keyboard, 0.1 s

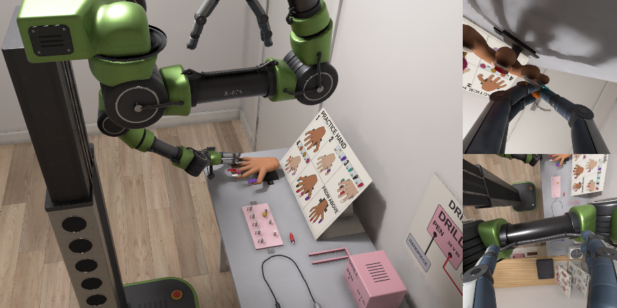R 11 393 805, 0 100 0, 98 0 22, 126, tips 0 -75 146, 12 74 147, -12 74 147. L 54 1167 1359, 83 30 46, -55 39 74, 1, tips 0 8 144, 12 -7 145, -12 -12 147. Base. Camera 2021, 2 65 76, 100 -3 0

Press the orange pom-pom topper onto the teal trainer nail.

L> r2 x1
